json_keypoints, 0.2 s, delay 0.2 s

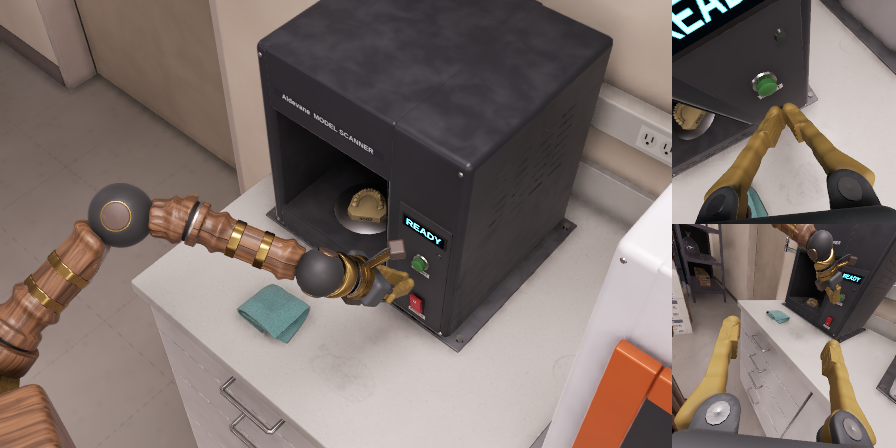R 394 -144 200, 28 96 -6, 96 -28 -4, 100. L 707 160 186, 73 8 -68, 10 -99 0, 0. Camera 272 -547 1334, 26 58 -77, 90 -44 -2
{"right": {"points": [360.8, -259.5, 206.7, 336.5, -127.7, 201.7, 451.6, -161.2, 197.4]}, "left": {"points": [619.6, 151.0, 267.0, 708.3, 150.2, 185.6, 706.3, 170.1, 185.7]}}

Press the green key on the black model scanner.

{"right": {"points": [360.7, -259.4, 206.5, 336.2, -127.6, 201.7, 451.4, -160.9, 197.4]}, "left": {"points": [628.1, 154.9, 268.2, 717.1, 152.8, 187.0, 715.0, 174.0, 187.0]}}
